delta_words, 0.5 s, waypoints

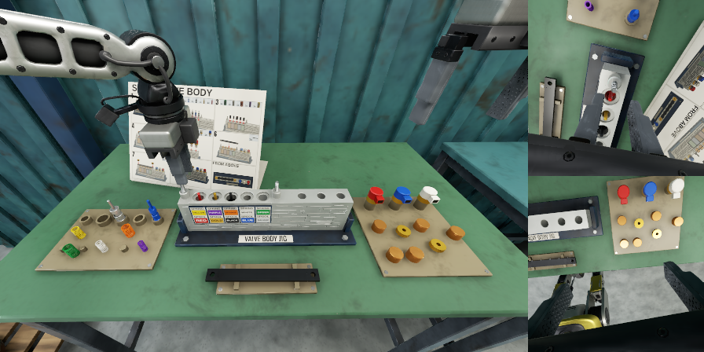R 263 108 263, 0 100 0, 99 0 14, 110. L -165 265 328, 0 100 0, -1 0 100, 30. Base. Head -8 40. Camera 441, 0 64 77, 100 0 0

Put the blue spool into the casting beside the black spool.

R right 0 L left 107 down 53 away 4 tipaway 0
